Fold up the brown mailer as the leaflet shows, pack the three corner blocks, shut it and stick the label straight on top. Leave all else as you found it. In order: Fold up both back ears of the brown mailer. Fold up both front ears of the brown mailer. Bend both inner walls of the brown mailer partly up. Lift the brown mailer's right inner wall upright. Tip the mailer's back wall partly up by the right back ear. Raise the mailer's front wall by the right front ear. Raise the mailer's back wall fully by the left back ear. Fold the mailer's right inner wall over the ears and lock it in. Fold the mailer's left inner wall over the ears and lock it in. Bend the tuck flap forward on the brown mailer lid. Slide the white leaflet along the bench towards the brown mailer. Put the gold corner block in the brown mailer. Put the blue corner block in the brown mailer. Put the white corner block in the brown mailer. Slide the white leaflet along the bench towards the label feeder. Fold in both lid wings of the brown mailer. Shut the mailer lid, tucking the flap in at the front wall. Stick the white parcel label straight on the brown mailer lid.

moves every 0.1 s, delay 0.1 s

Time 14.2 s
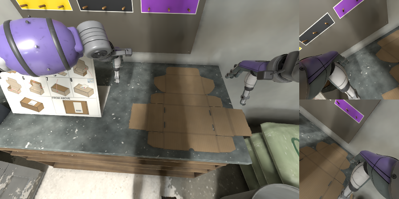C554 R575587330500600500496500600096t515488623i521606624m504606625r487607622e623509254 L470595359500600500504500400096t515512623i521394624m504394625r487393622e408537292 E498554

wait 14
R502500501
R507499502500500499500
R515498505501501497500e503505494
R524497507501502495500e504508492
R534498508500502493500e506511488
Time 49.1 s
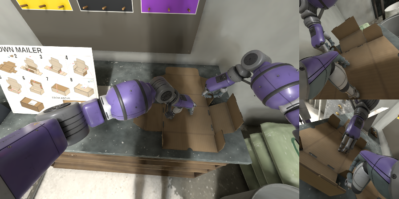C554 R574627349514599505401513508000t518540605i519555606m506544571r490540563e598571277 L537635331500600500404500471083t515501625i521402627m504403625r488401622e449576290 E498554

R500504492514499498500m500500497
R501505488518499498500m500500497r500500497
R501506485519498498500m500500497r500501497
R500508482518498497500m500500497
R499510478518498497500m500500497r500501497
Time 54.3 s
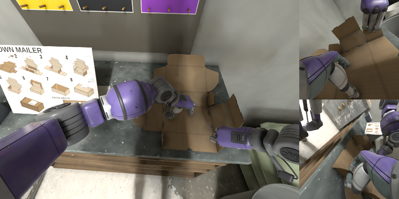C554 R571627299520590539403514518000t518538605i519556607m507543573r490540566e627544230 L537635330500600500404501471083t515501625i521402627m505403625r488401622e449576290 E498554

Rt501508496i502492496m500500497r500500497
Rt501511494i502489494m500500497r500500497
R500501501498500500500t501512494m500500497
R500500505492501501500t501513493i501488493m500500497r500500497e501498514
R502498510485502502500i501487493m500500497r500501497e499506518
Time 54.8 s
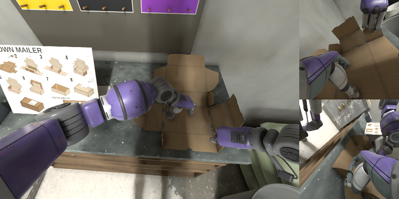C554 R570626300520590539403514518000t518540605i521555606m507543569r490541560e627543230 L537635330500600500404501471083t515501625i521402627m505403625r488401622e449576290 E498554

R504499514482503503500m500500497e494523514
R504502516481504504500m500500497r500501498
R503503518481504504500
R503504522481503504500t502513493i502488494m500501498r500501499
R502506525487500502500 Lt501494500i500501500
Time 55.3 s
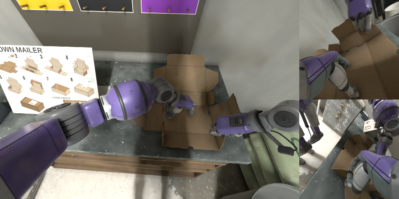C554 R571625304516598510403514519000t518539604i519554605m507543564r490542557e624554238 L537635331500600501404500471083t514500625i520402627m504402625r488401622e450576291 E498554

R501508527494499500500 Lm500502500
R501511526498498500500
R501513525499498500500 Lt500496501
R499516522499497499500 Lt500498501i500499500m500501501
R498518519499496499500 Lt500499501
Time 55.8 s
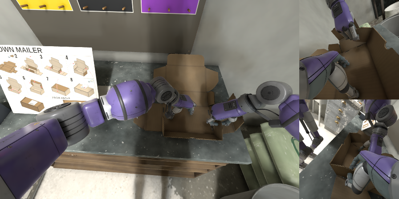C554 R571627315513599498402513515000t517539604i520554606m507544563r490542556e616567249 L537635331500600500404500471083t515501625i520402626m504402624r488401622e450576290 E498554

R497519516499495499500 Lt501500500i500498500m500500501
R497520514498495500500 Lt500499500i500499500
R497516509 Lt501495500i500502500m500501500
R498510504500499499500 Lt501493501i500503501m500502501
Lt501494501i500502501
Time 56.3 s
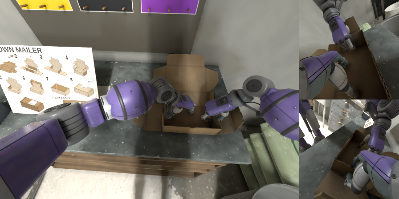C554 R570634323513599495401513507000t519539604i520554606m506545563r490542556e609573258 L537635331500600500404501471083t515501625i520402626m504403625r488401622e450576290 E498554

R500505500 Lt500496501i501500500m500501501
R500505500501500500500t501515492i502486491r500501499 L497509499t500495500m500504501r500503500
R500506501t501519489i503483488 L497502499t501485501i500505501m500507501
R500506501500500500500 L497493499t501472499i500511501m500512500r500505500
R500506501 L499485500t503460495i499519501m500516499
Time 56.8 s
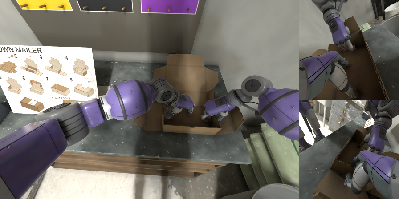C554 R569634323513599495401513507000t519539604i520554606m506545563r490543556e608573258 L537635330500600500404500471078t515498625i521405627m504403625r488403622e449576290 E498554

R500506502500500499500t502519488 L500478501t502467493i500516499m500512498r500505500
R500506502500500499500 L500478500t499517499i501496496m500500501r500508500
R499506503500501499500 L500478501t498513502i501503496m500506501r500519500
L500479500t498519503i500499497r500514500
L500479500t500507500i500500499m500504500r500506500e496489507
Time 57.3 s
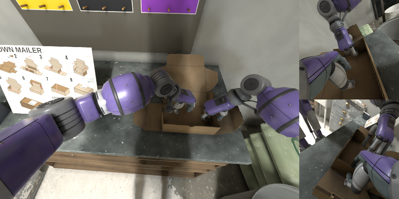C554 R570635323513599493401514506000t519539604i520554606m506545563r490543555e607574260 L537625330500600500404500471043t515478624i521421626m504417625r488415622e447573292 E498554

L499478502t500512500i500491500m500494500r500493500
L496480504498501499500t500503500i500498500m500499500r500499500
L487484513495503497500t500504500i500497500m500497500r500497500
R500504499 L478486523493506495500t500498500i500502500m500502500r500502500
L469489532490508493500t500499500
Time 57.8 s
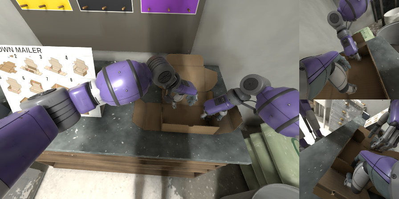C554 R569635324513599493401513507000t520539604i519554606m506544563r490543555e607574260 L534614332502600497404501473051t515487624i521420625m504420625r488419622e444568295 E498554

L466492535489509492500t500497500i500502500m500503500r500502500
L466493536489508491500t500497500m500501500r500503500
Rt500519489i504482487m500501500 L468494535489508492500t501489499i500506499m500503499r500506500
L476498526492507494500t500496500i500505500m500504500
L487503514495504496500t500492499i500505500m500504500r500506499
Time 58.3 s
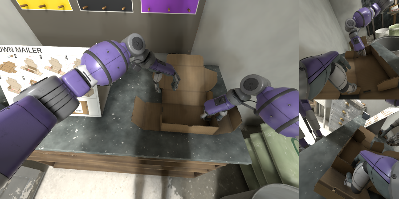C554 R569635323513599493401514507000t520539604i519554606m506544563r490543555e607574260 L518609349514596478402511486045t515482624i521422625m504422625r488422622e446562299 E498554

L495508504t501484497i500510499m500507499
L499509500t500499500i500503500m500504500r500502500
R500504500 L500508499t500493499i500506499m500504499
L500504500500501500500t499508502i500497501m500500501
hold
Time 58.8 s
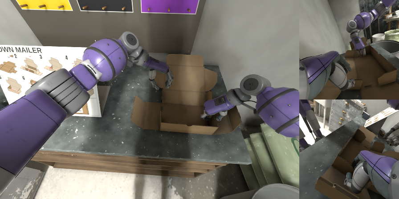C554 R569635323513599493401514507000t520539605i519554606m506545563r490543555e607574260 L515611352517595473402515489027t516472623i521431625m504429625r488428622e451560300 E498554

L501500500500500500500
L501501500
Lt500499500i500501500m500501500r500501500
L500506500501500500500t500496500i500502500r500503500
L500514498502501499500t501492498i500505499m500502499r500506500
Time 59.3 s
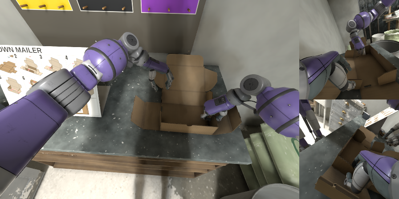C554 R569635323513599493401514507000t520539605i519554606m506545563r490543555e607574260 L515612352517595473402515490033t515477625i521429626m504429626r488428622e452560300 E498554

L499520496503501499500t500499500i500502500m500502500
L500521496504501499500t501491498i500506499m500504499r500505500
L500521497504501499500t499501501i500501500m500502500
Rt499518488i504482486 L500521497504502499500t499498500i500504500m500505500r500502500
L500516497t499500500i500501500m500501500
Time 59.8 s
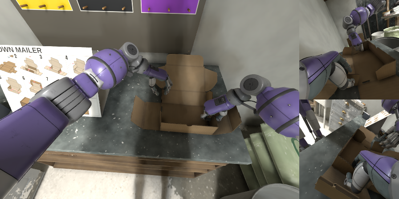C554 R569635323513599493401514507000t520539605i519554606m506545563r490543555e607574260 L515621350518596478402517492020t516469623i521435625m504433625r488435622e452565298 E498554

L500508498t501485496i500509498m500504499
Lt500500501i500501500m500502500
L500500501t501495499i500503500m500502500r500503500
Lt501490497i500506499m500505499
Lt500503501i500498501m500500501
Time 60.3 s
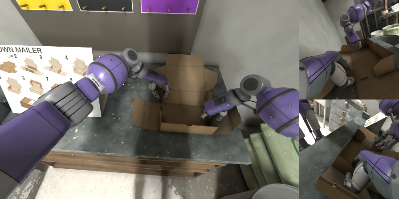C554 R569635323513599493401514507000t520539605i519554606m506545563r490543555e607574260 L514625349518596480402517494012t515465623i521439625m504437625r488436622e452567297 E498554

Lt500497499i500502499m500502499
Lr500504500
Lt501488496i500507498m500504499r500502500
Rt498518489 Lt502481492i499510496m500506498r500504500
Lt503479491i499511496m500506498r500506498
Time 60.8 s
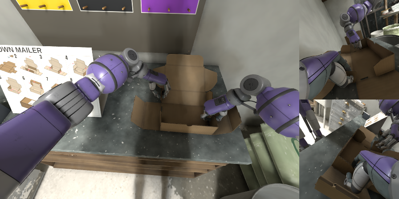C554 R569635323513599493401514507000t520539605i519554606m506545563r490543555e607574260 L514625350518596480402517494003t516459622i521443623m504440624r488439622e452567297 E498554

Lt502483492
Lt503477488i500514494m501507497r501508497
hold
Lt504475486i499516493m501508497r501508497
Lt504473485i498518492m500509497
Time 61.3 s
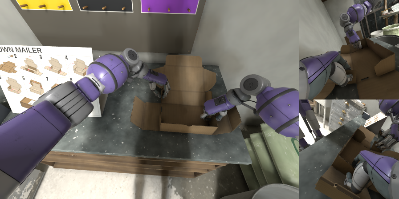C554 R569635324513599493401514507000t520539605i519554606m506545563r490543555e607574260 L515625349518596479402517494000t516456621i522444623m504442624r488441622e452567297 E498554

L501501498505499501500
L502502494512498502500t504472484i500519491m500509496
L501503490517497501500e459517484
L499504488519498500500
L498505488519499499500
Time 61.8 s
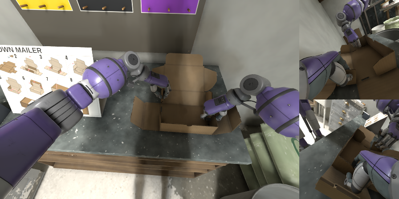C554 R569635324513599493401514507000t520539605i519554606m506545563r490543555e607574260 L515625348517598494402517495000t515455621i518444624m504442624r487441622e443571293 E498554

L498506488519500498500
L498507488519500498500
L498507488519500498500
L498508489518499499500
L498509489519499499500
